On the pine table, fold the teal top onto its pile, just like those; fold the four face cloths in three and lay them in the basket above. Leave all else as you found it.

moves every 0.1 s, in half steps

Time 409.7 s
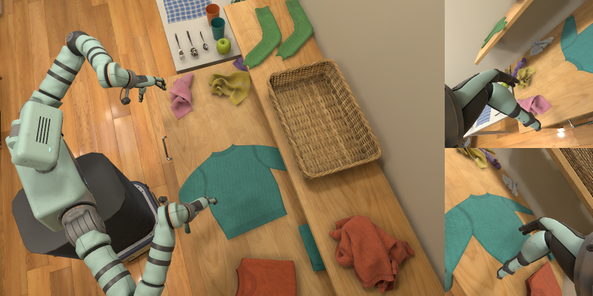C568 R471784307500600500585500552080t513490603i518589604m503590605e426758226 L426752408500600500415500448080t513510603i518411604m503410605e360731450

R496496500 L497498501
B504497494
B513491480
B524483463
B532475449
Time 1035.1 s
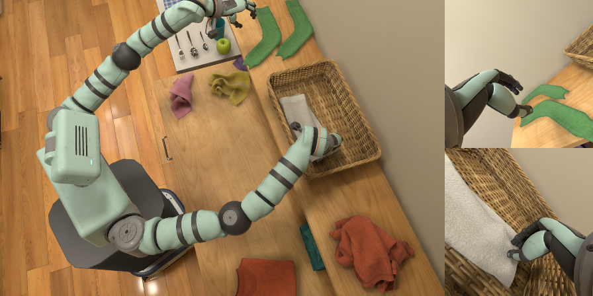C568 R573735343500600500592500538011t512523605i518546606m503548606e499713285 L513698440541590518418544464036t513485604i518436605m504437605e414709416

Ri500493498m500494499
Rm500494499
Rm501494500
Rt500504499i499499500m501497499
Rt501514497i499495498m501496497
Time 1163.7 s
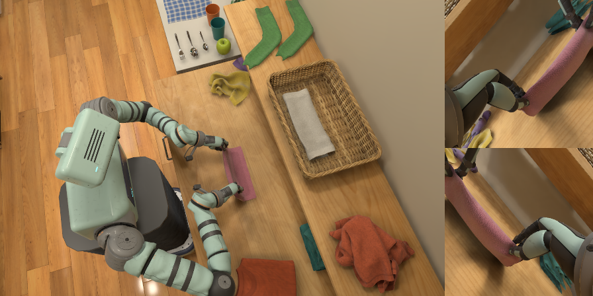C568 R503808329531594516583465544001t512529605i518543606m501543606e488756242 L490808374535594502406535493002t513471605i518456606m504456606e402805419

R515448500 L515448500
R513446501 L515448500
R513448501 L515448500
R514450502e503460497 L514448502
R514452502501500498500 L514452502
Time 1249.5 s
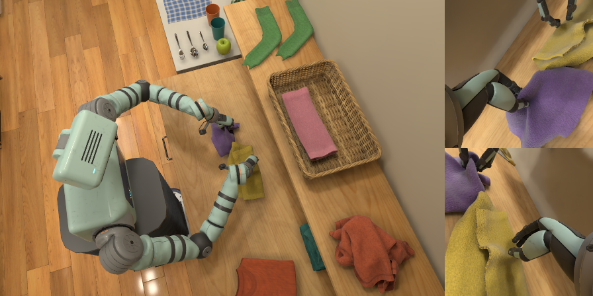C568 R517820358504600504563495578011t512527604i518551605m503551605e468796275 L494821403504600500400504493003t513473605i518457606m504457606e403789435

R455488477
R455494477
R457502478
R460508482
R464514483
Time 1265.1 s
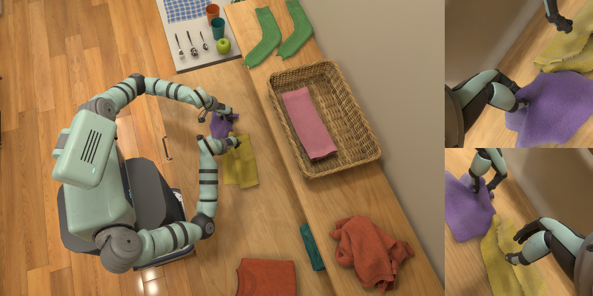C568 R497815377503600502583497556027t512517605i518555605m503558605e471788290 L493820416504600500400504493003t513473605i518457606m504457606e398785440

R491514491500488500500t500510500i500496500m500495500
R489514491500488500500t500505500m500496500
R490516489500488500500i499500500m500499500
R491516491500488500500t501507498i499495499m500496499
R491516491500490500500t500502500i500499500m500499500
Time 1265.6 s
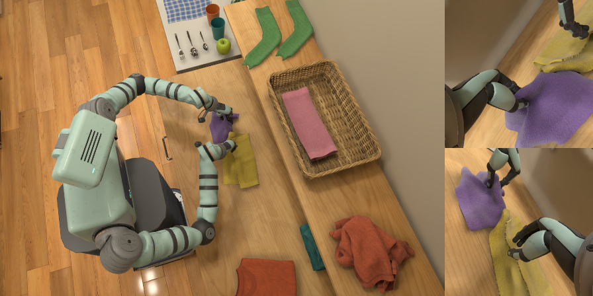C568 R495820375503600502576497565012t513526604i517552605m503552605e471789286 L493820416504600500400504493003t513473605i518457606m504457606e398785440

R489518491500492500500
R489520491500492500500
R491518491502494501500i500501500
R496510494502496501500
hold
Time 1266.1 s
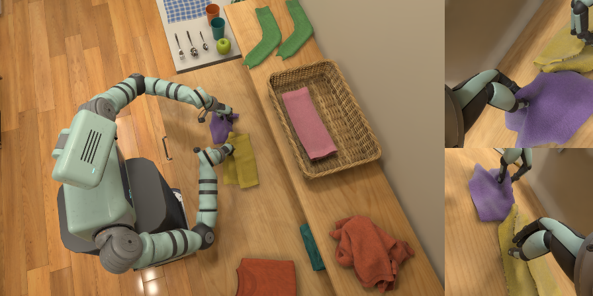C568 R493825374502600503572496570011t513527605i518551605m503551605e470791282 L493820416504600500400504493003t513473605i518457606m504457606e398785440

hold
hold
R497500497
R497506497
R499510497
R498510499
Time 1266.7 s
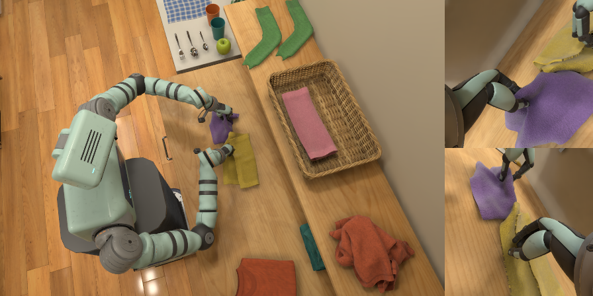C568 R493827374502600502571497570012t513527605i518551605m503551605e470792282 L493820416504600500400504493003t513473605i518457606m504457606e398785440

R498508499e504498502
R499506497
R499506497
R499508497
R499510497
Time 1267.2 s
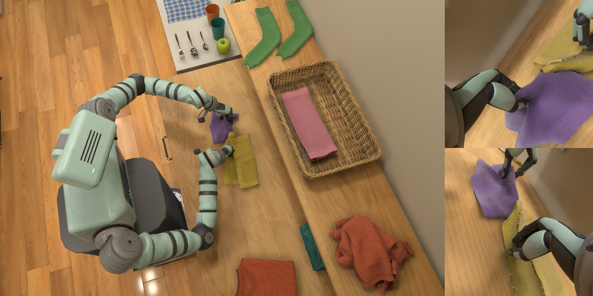C568 R493829374503600503572496570011t512527605i518551605m503551605e470792282 L492820416504600500400504493003t513473605i518457606m504457606e398785440

R499512497m500501500
R501512498 L501498498
R501514498t501500499
hold
Rt501500500i500501501
Rt501500500
Rt501507499i500496499m500498500
Rt502514496i500492497m500496499
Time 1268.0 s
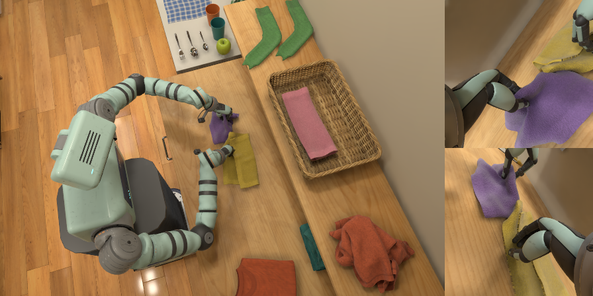C568 R493829374502600503571496570011t512527604i517550605m503551605e470792282 L492820416504600500400504493003t513473605i518457606m504457606e399785440

Rt502515495i500491496m500496498 L501496503
Rt501509497i500494498m500497499 L499496506
Rt500501500i500499500m500500501 L497496507
Rt500497502i500502501m500502502 L497496507
Rt500496502i500502501 L499496506
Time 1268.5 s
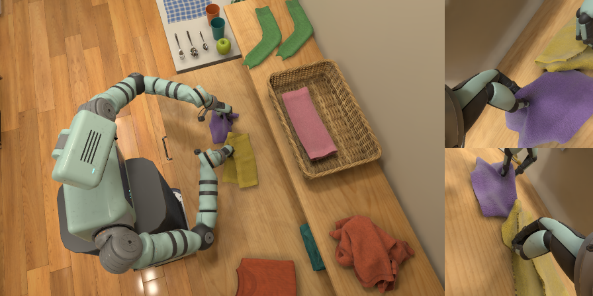C568 R493830374503600503571496570000t513537601i518545603m503547603e470792282 L492820418504600500400504493003t513473605i518457606m504457606e398784441

Rt500495502i500502501 L499496506
Rt500494502i500503502 L498496508
L498496508
Rt500494502 L499496506
L498496508
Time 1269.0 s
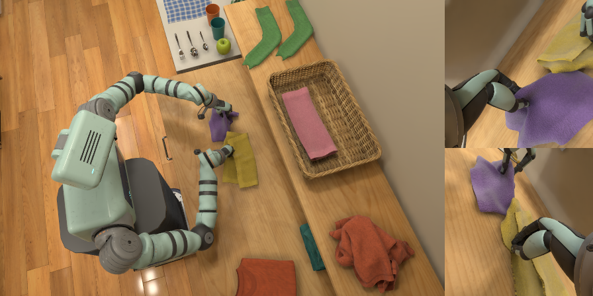C568 R493829374503600503571496570000t512535602i518545604m503547603e470792282 L492820420504600500400504493003t513473605i518457606m504457606e397783442

Rt501495502 L498498508
Rt501495502 L498498508
Ri500503501 L498496508
Rm500501501 L498496508
L500496509
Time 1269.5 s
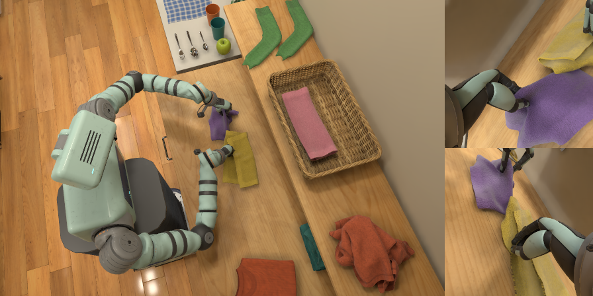C568 R493829374503600503571496570001t512534603i518547604m503548604e470792282 L492820422504600500400504493003t513473605i518457606m504457606e396783442

Rm500501501 L500496509
L499496506
hold
hold
L497496505
L498496508
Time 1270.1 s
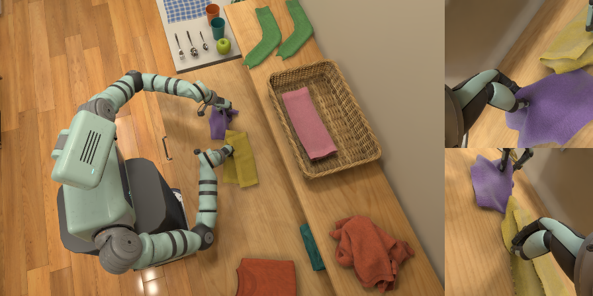C568 R493829374503600503571496570002t512533603i518548605m503549604e470792282 L492820423504600500400504493003t513473605i518457606m504457606e396782443

L500496509
Rt501496501 L499496511
L498496510
L498496510
L499496511
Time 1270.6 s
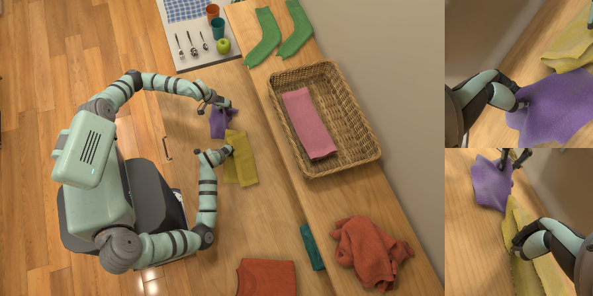C568 R493829375503600504571496570005t511532603i518549605m504550605e470792282 L492820425504600500400504493003t514473605i518457606m504457606e396782443

L499496511
L499494513
L499494513
L499496513
L499496513
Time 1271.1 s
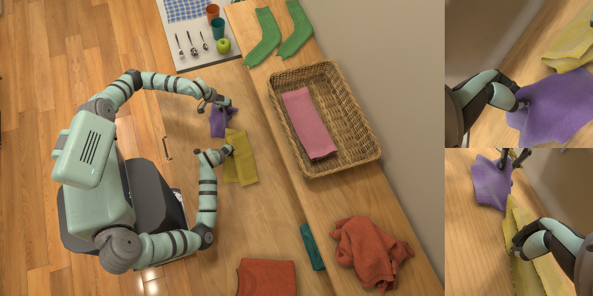C568 R493829375503600504571495570007t512531603i519552606m503551605e470792282 L492819426504600500400504493003t514472605i519457606m504457606e395781443

L500494513
L500494515
L498494514
L499496513
R502514490496502500500 L499494513
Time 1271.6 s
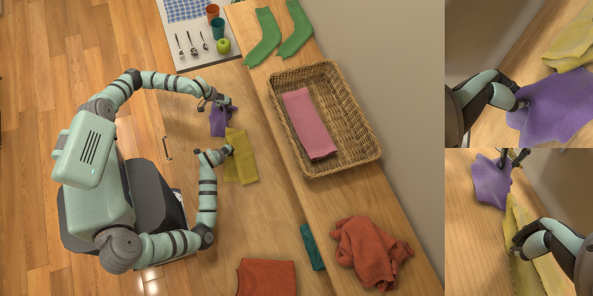C568 R493829375503600504571495570008t512531604i519553606m504551605e470792282 L492820428504600499400504493002t515472605i519457606m504458606e395781444

L499494511
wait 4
R502516490
R502518490
hold
R502520490
R502522490
hold
R502524490
hold
hold
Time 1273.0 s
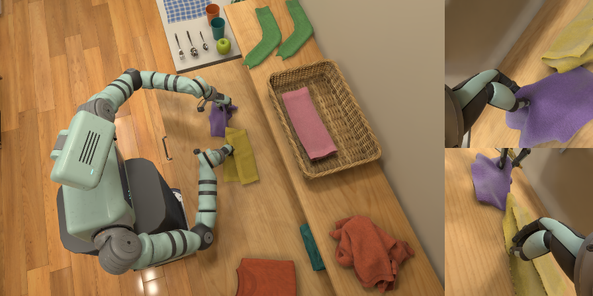C568 R493829375503600504571495570008t512531604i519553606m504551605e470792282 L492819428504600499400504493002t515472605i519456606m504458606e395781444

hold
L500496513t503459476i495529483m501515491
L500496515t504458474i495530481
L500494515
L499494517i495531481
L501494518t503458474
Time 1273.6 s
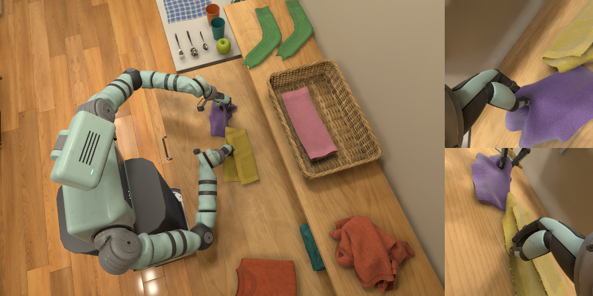C568 R493829375503600504571495570008t512531603i519552606m504551605e470792282 L492819429504600499400504493001t517471605i519456606m503459605e395780444

L501496518
L498494519m501513491
L498494519i494532480
L501494518502498501500m501510493
L501494518
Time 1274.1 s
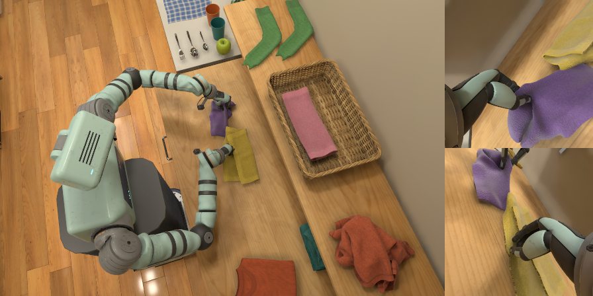C568 R493829375503600505571495570008t512531603i519553606m504552605e470792282 L492819430504600499400504493000t522469604i519455606m504465602e395780444

L500494520i494532480m501508495
L500494520
L500494520
L500494520
hold
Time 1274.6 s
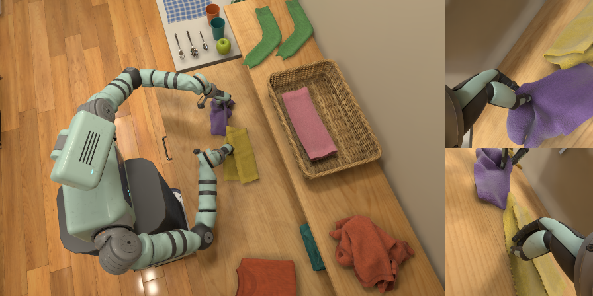C568 R492829375503600505571494570009t513532603i519555606m504553606e470792282 L492819432504600499400504493000t523468604i519455606m504469601e395779445

hold
hold
hold
R502522486 L500496509
R502518486 L499496502
R504514486 L499496497
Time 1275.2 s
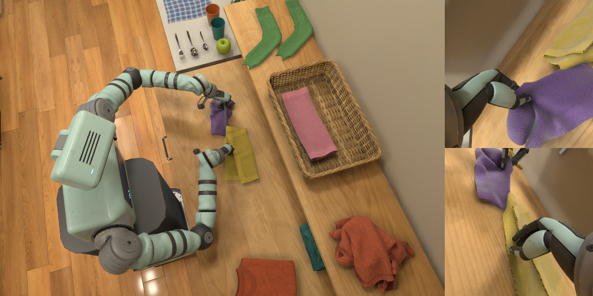C568 R492829375503600505571494570010t513532603i519555606m504554606e470792282 L492819431504600499400504493000t523468604i519455606m504469600e395780445

R504512486 L500498496
R503508488 L500498491
R503504488 L499498488
R501500489 L500498487
R500498491 L500498485
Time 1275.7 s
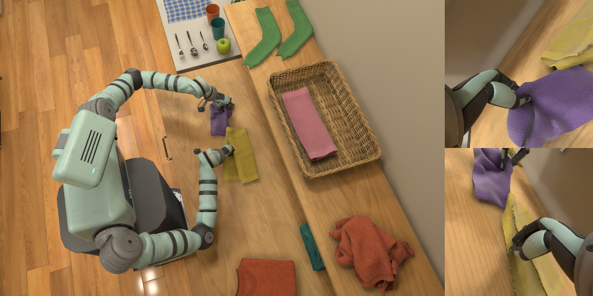C568 R493829374503600503571496570007t513531604i518552606m503550605e470792282 L492820428504600500400504493000t522468604i519455606m504469600e395781444

R498494495 L499498484
R497492497 L498500481
R499490497 L499502482
R499488497 L499500482
Rt500498500i500503500m500502500
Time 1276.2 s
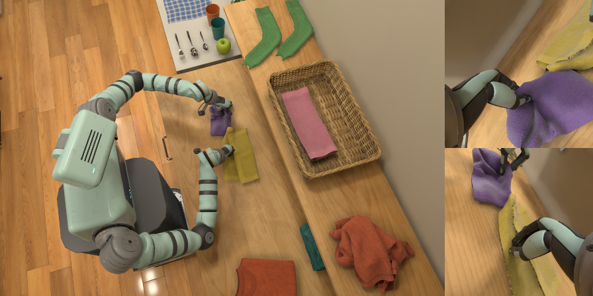C568 R493827374503600502572497570007t513529604i518549605m503549605e470792282 L492821425504600500400504493000t522468604i519455606m504469600e396782443

hold
L499498497
hold
hold
hold
R499494497 Lt497465479i495529483m500501499
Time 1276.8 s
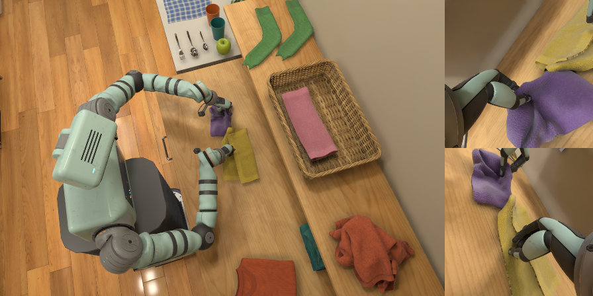C568 R493827374503600502572497570011t513528604i518552605m503551605e470792282 L492821424504600500400504493000t522468604i519455606m504469600e396782442

R500490496 Lt494485493i499509496m499486504
R500486496500502500500 Lt491511500i499487499m499473505
R498486495 Lt490521501i499479499m499466505
R497486497500502500500 L498496499t490524500i498478497m500474501
R498486495 Lt496516500i499486499m500487500
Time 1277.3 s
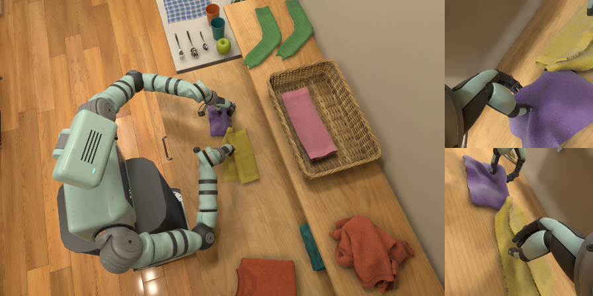C568 R493824373503600502573497569011t513528604i518552605m503551605e471791282 L492821424504600500400504493041t512487605i517433605m503434605e396782443

R498484495500502500500 L498498499t499506500i500496500
R498484495 L498498499t501500500
R497484497
R500486496502502501500
R500488496
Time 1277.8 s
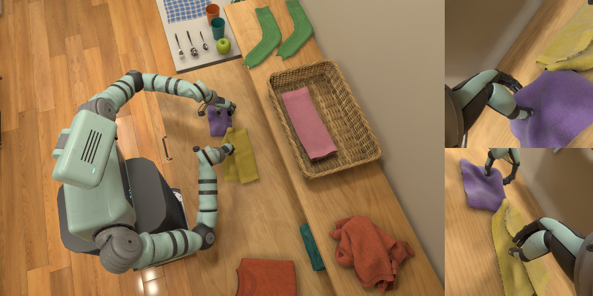C568 R493821372502600502574497567011t513528604i518552605m503551605e471791282 L492821424504600500400504493044t513489604i518432605m503432605e396782443

R498488495500502500500 L498496499
hold
hold
hold
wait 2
L498496495
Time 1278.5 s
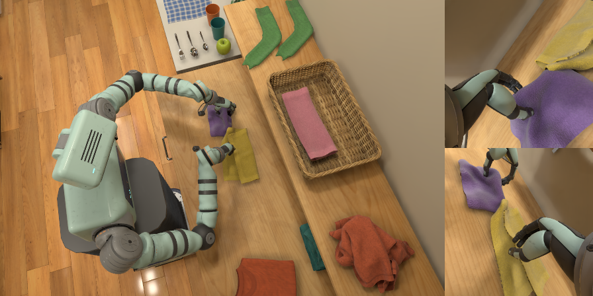C568 R493820372502600502574497567011t513528604i518552605m503551605e471791282 L492821424504600500400504493044t513489604i518432605m503432605e396782443

hold
L499496497
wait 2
R496480498t500496500i500503500m500504500e507490503 L499482497
R494464499500502500500t500490500i500509500m500510500 L496466498500502500500
R493458501t500490500i500510500m500510500 L496458498e506486507
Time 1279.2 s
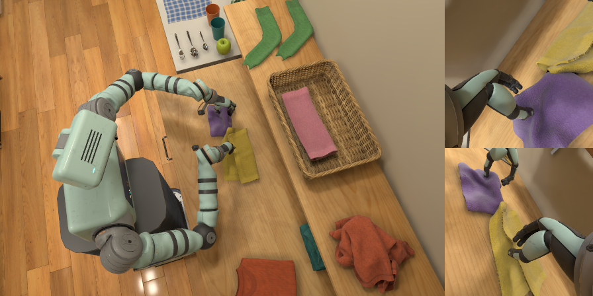C568 R492816372502600502575497567018t513524604i518555605m503555605e472790283 L492818424504600500400504493044t513489604i518432605m503432605e396781444

R492456503501502498500e517478512 L494456499500502500500e506486507
R490456502500504500500e524468511 L493454501500504500500
R490458502500504500500e518472513 L493456501500504500500
R489460506500504500500e510480518 L490458502502504501500
R488464508e512476517 L485458504500506500500
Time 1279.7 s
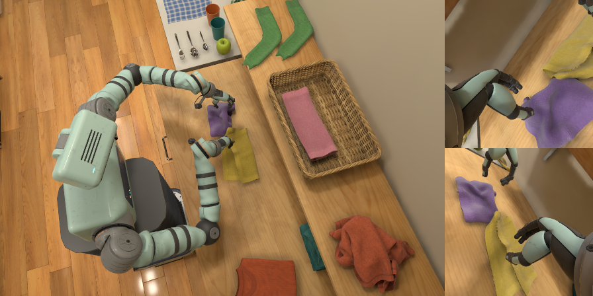C568 R490805374503600502577497564032t513517604i518562605m503562605e476784286 L490806425504600500400504496044t513489604i518432605m503432605e396775447

R488466508500504500500e517468515 L481460509500508500500
R488466508e515470516 L475462511500508500500
R487468509500504500500e514470517 L470464517500508500500
R484472510e516466518 L465466519500510500500
R484476510500502500500e509472519 L461470522500510500500
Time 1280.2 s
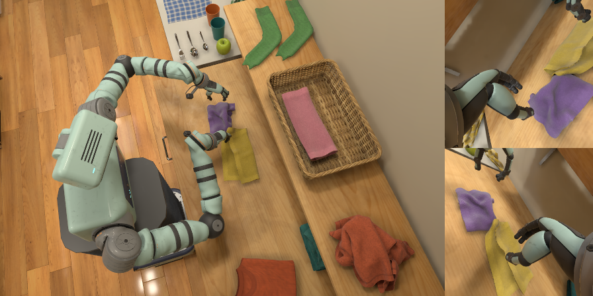C568 R487797377503600502579496562032t513517604i518562605m503562605e480775291 L483797429504600500400504504044t513489604i518432605m503432605e389767451

R486478511500504500500 L461472524499510502500
R485482513 L461476524499510502500
R486486511500502500500 L461480524500508500500
R489490510500502500500 L463484523502508501500
R490492508 L467486520502508501500
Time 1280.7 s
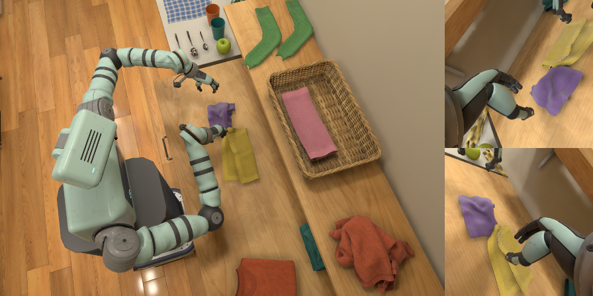C568 R483794381503600502580497560032t513517604i518562605m503562605e479772296 L473792436504600500401504513044t513489604i518432605m503432605e377759454

R493494506 L480490511
L493494501500502500500
hold
L499498497
hold
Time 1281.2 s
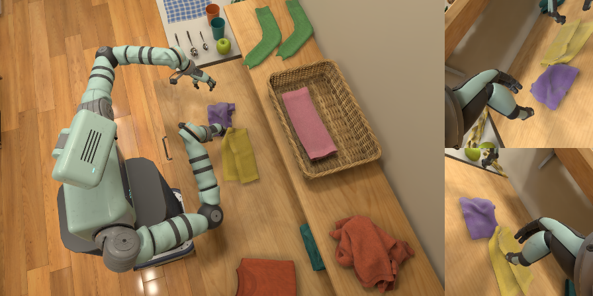C568 R483793382503600502580497559032t513517604i518562605m503562605e479772297 L471791438504600500401504516044t513489604i518432605m503432605e374758454

hold
hold
L496498498
hold
hold
hold
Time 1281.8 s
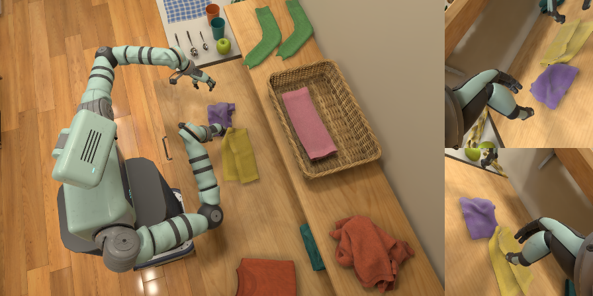C568 R483793382503600502580497559032t513517604i518562605m503562605e479772297 L470791438504600500401504516044t513489604i518432605m503432605e374758454

L501514494499494497500t500495500i500505500m500505500
L502532490499490493500
L502544486500490491500t500495500i500505500m500505500
L503550484500488491500m500501500e491558481
L503554484500486491500t501489498i500507499m500504499e491564476
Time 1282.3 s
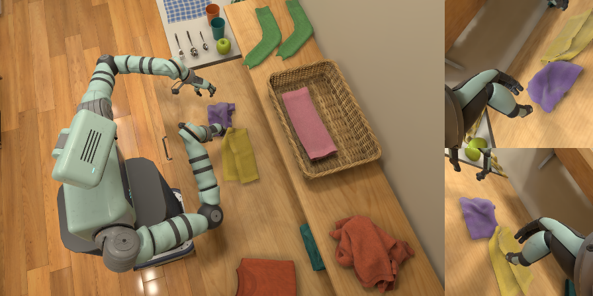C568 R483793382503600502580497559032t513517604i518562605m503562605e479772297 L471802436510599499401510506033t513484604i518438605m503437605e372767451

L501556483500486491500t500498500i500502500m500501500e490562473
L501554483502488492500t500501500i500499500e491558472
L501550483501490494500e494554471
L500546485501492494500
L501538487501492494500
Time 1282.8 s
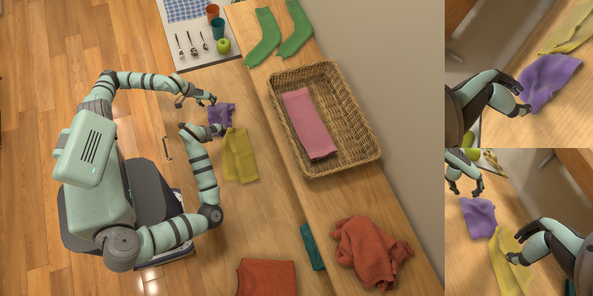C568 R483793382503600502580497559032t513517604i518562605m503562605e479772297 L472817432517599500402517496031t513482604i518438605m503439605e370782444

L502522492
hold
hold
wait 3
L499494497
hold
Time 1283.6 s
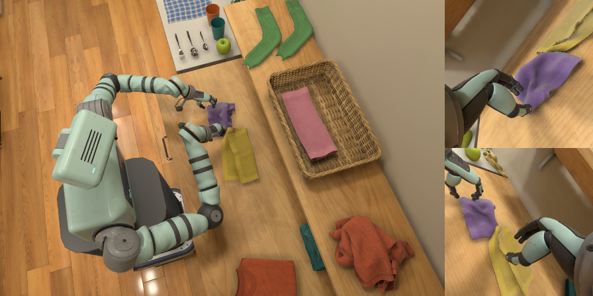C568 R483793382503600502580497559032t513517604i518562605m503562605e479772297 L473819431518598501402518495031t513483604i518438605m503439605e369785442

hold
hold
L498504499
L498512499
L501514498
L501514498
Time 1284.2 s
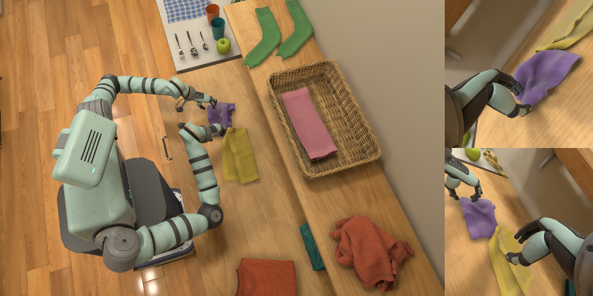C568 R483793382503600502580497559032t513517604i518562605m503562605e479772297 L473822432518598501402518495031t513483604i518438605m503439605e369786441

L498514499
L498514499
L501514498
L501514498
L499514497
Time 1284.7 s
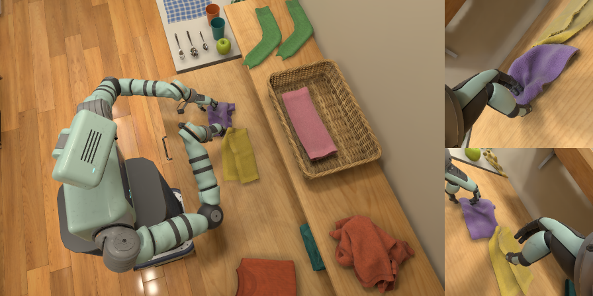C568 R483793382503600502580497559032t513517604i518562605m503562605e479772297 L473827432518598501402518495031t513483604i518438605m503439605e369788439

L498514499
hold
L499500497
hold
hold
L499500497502500496500t500498501i500503500m500503500
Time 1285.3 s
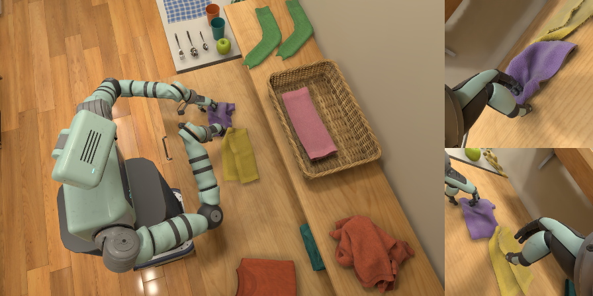C568 R483793382503600502580497559032t513517604i518562605m503562605e479772297 L473829432518598501402518495031t513482604i518438605m503438605e369789438

L498500499502500492500t500496500i500505500m500505500
L498502499500500491500i500505500m500505500
L501502498500500491500t500495500i500505500m500505500
L501502498501500489500i500505500m500505500
L501502498501500489500t500497500i500505500m500505500
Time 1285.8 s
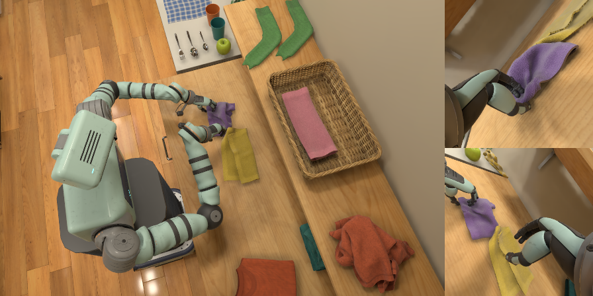C568 R483793382503600502580497559032t513517604i518562605m503562605e479772297 L473828432524597501403524495021t513478604i518444605m503444605e367791437

L499504497502500490500t500496500i500505500m500506500
L499504497502500490500i500505500m500506500
L501504498501500489500t500497501i500506500m500506500
L500504500500500491500t500497500i500506500m500507499
L500506500502500492500t500496500i500506500m500507499
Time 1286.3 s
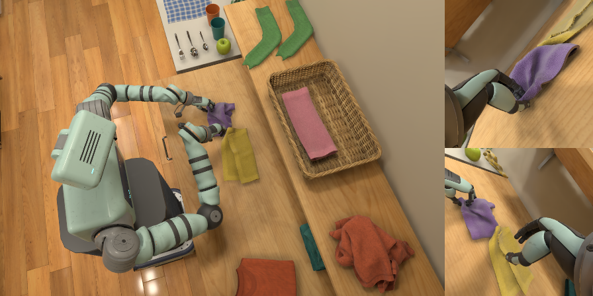C568 R483793382503600502580497559032t513517604i518562605m503562605e479772297 L473828432533594502406533495009t513473605i518452606m503452606e364792434

L501506498501500489500t500495500i500507499m500508499
L499506497501500489500i500508498m500507499
L499506497502498492500t500499500
Lt500490497i499511496m501506497
L501508498501500498500t502480493i498517493m501509495
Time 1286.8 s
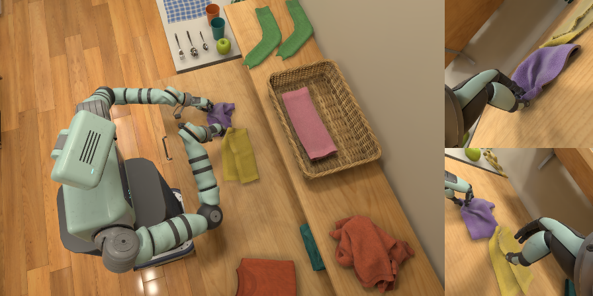C568 R483793382503600502580497559032t513517604i518562605m503562605e479772297 L473828432540592502409540495003t513472605i519455606m503457607e362795432

Lt503474489i497520491m502511494
hold
L500506500m500511494
L501506498i498520491
hold
hold
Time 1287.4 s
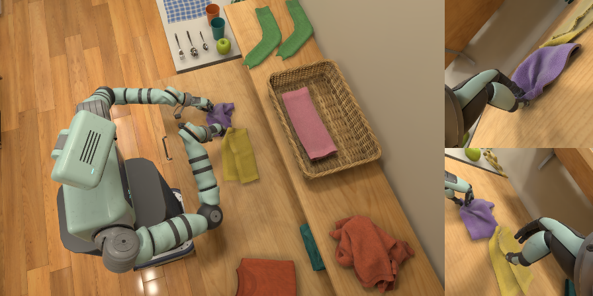C568 R483793382503600502580497559032t513517604i518562605m503562605e479772297 L474828432541591503409541495001t513471605i518456606m507457607e362794432

L501488498499500502500t503474489
R499498497500502500500 L500468500499500506500
L499448502499500506500
R497496497 L499438502500500504500
L499436502500500504500
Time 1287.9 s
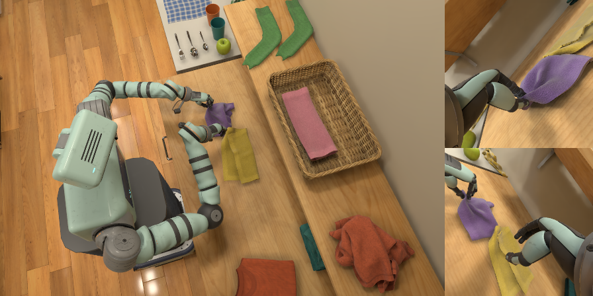C568 R483793382503600502581497559032t513517604i518562605m503562605e479772297 L474818433536593502407536495001t513471605i518457606m507457607e363790436

L498438504500500504500
L500446504
L501454503
L500472500
hold
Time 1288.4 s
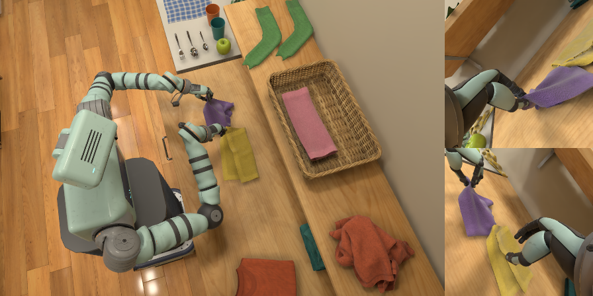C568 R483793382503600502581497559032t513517604i518562605m503562605e479772297 L474807434535594502406535495001t513471605i518457606m507457607e365783442

L498494499500500500500
hold
hold
L499498497
R500496496 L500494496
R500494485 L504480491499500502500
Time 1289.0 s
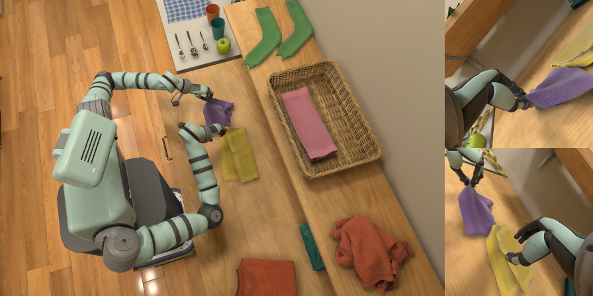C568 R483793381503600502581497559032t513517604i518562605m503562605e479772297 L474806434534594502406534495001t513471605i518457606m507457607e365782442

R501492474 L506466487
R503490469e517488473 L508460482501500503500
R505488465e519486469 L512458479501500503500
R505488460 L513460477500500504500
R504488458 L513460473500500504500
